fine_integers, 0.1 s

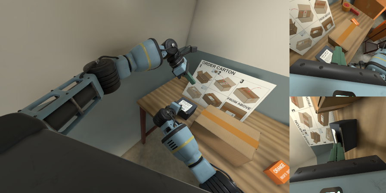R 580 -48 105, 80 -42 -42, -38 19 -91, 0. L 608 -68 295, -2 -74 -67, -100 3 1, 0. Base. Camera 114 26 611, 68 23 -69, 32 -95 0
58002,-4779,10524,-11848,19311,-12340,25,60772,-6775,29466,17054,-17450,7448,0,0,0,0

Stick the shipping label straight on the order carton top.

57436,-5639,15438,-13327,18017,-11463,42,58880,-2808,28363,16870,-18683,5804,8,-3,2,3
